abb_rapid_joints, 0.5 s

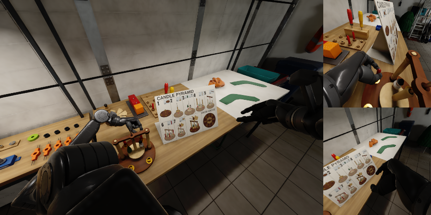R joints 72 22 -50 114 52 -84 89, 460 48 335, 0 64 -77, 100 -1 0, 21, tips 15 21 124, 15 72 126, 6 44 75, -10 40 66, -21 39 59. L joints -39 33 53 114 96 -71 0, 250 429 92, 13 -67 -73, -98 -19 0, 2, tips 15 -34 124, 16 -57 126, 7 -45 63, -10 -42 56, -22 -42 51. Torso joints 342. Base. Head 44 39. Camera 57 62 605, 55 54 -64, 70 -72 -1
T_ROB_R: MoveAbsJ [72.4,22.1,-50.4,113.8,52.2,-84.3,88.8], vmax, fine, tool0;
T_ROB_R: g_MoveTo 21.4;
T_ROB_R: Set_thumb [15.0,21.1,124.2];
T_ROB_R: Set_index [15.5,71.5,125.7];
T_ROB_R: Set_middle [6.3,43.5,74.6];
T_ROB_R: Set_ring [-9.7,40.1,66.5];
T_ROB_R: Set_little [-21.4,39.2,59.2];
T_ROB_L: MoveAbsJ [-38.6,33.3,53.1,114.0,95.6,-71.1,0.0], vmax, fine, tool0;
T_ROB_L: g_MoveTo 1.9;
T_ROB_L: Set_thumb [14.9,-33.9,124.3];
T_ROB_L: Set_index [15.9,-56.8,125.7];
T_ROB_L: Set_middle [6.7,-44.7,63.0];
T_ROB_L: Set_ring [-10.3,-42.3,56.3];
T_ROB_L: Set_little [-21.6,-41.6,51.0];
Set_torso [342.0];
Set_base [0.0,0.0,0.0];
Set_head [44.0,39.0];

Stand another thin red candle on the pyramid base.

T_ROB_R: g_MoveTo 21.9;
T_ROB_R: Set_thumb [14.9,21.2,124.2];
T_ROB_R: Set_index [15.3,71.7,125.7];
T_ROB_R: Set_middle [6.3,43.8,74.4];
T_ROB_R: Set_ring [-9.5,40.3,66.1];
T_ROB_R: Set_little [-21.2,39.2,59.1];
T_ROB_L: MoveAbsJ [-38.1,32.5,51.6,112.6,95.0,-70.4,-1.8], vmax, fine, tool0;
T_ROB_L: g_MoveTo 0.6;
T_ROB_L: Set_thumb [17.0,-51.2,118.6];
T_ROB_L: Set_index [18.8,-39.0,118.7];
T_ROB_L: Set_middle [6.6,-44.7,63.0];
T_ROB_L: Set_ring [-10.6,-42.5,56.2];
T_ROB_L: Set_little [-21.2,-41.6,50.8];
Set_base [0.1,0.0,0.0];
